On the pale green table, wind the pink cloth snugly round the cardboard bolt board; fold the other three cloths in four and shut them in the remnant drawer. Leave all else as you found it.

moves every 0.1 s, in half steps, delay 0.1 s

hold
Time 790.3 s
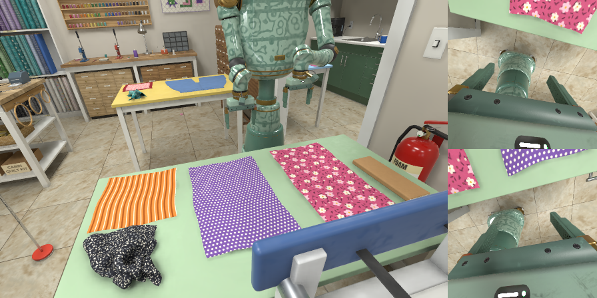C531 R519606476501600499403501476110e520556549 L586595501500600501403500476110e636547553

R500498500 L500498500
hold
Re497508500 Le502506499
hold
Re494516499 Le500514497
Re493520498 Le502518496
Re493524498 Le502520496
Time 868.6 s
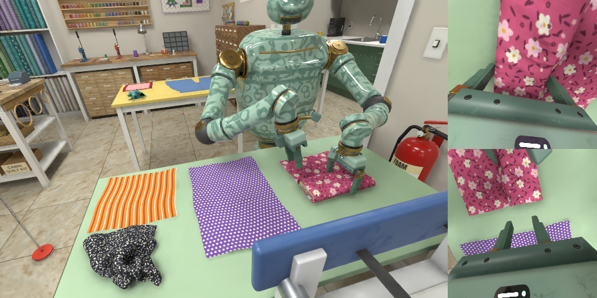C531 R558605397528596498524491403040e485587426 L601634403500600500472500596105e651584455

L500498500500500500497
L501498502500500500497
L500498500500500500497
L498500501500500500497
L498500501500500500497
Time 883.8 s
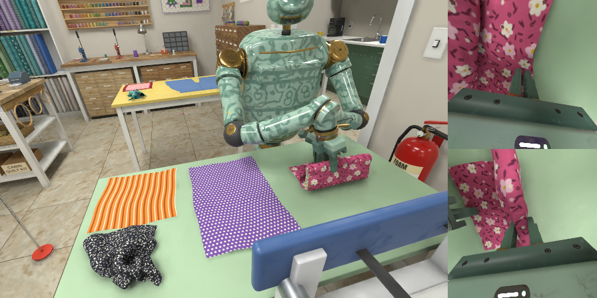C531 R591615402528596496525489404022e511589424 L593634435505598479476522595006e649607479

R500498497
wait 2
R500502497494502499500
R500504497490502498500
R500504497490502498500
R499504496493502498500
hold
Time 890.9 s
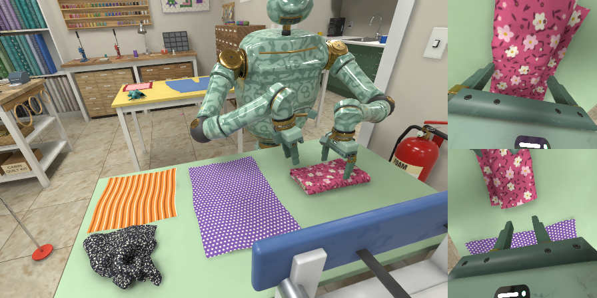C531 R557605402527596498524491403040e481585426 L599627414501600500476500597110e656584458

L501524502
L500524500
L500522500
L500514503
hold
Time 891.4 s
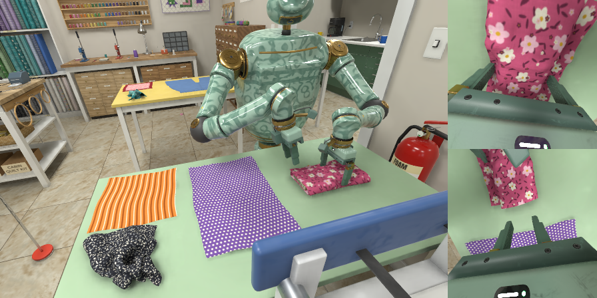C531 R557605402527596498524491403040e481585426 L599633414500600500476500597110e654589461

hold
L500500500
L500500500501500502497
hold
L501500502500500500497
hold
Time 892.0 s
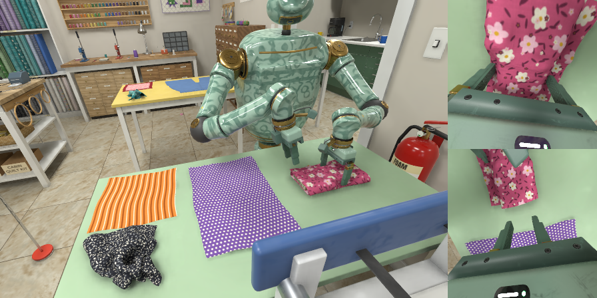C531 R557605402527596498524491403040e481585426 L599633414500600500476500597107e654590461

L500500500500500500497
hold
L498498501500500500497
hold
L501498502500500500497
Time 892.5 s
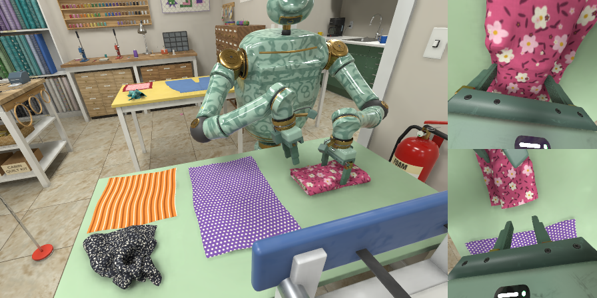C531 R557605402527596498524491403040e481585426 L599633414500600499476501597097e654590461

L501500502
L500500500500500500497
hold
L498498501500500500497
hold
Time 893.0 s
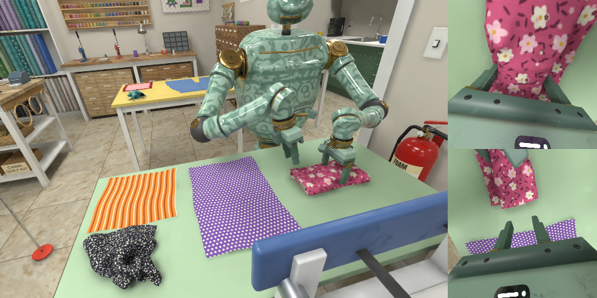C531 R557605402527596498524491403040e481585426 L599633414500600499476501597092e654590461

L500500500500500500497
hold
L501500502500500500497
hold
L500498500500500500497
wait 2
